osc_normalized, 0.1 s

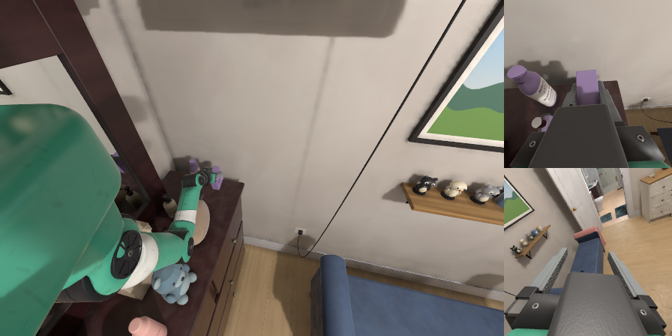R 353 -200 248, 96 0 -27, -15 -84 -52, 80. L 76 759 155, 23 78 -58, 96 -28 0, 34. Base. Head 86 43. Camera 206 83 808, 5 73 -68, 100 -7 0

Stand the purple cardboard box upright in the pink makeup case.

[0.000, 0.000, 0.000, 0.000, 0.000, 0.000, -1.00, 0.000, 0.000, 0.000, 0.000, 0.000, 0.000, 1.00, 0.000, 0.000, 0.000, 0.000, 0.000]
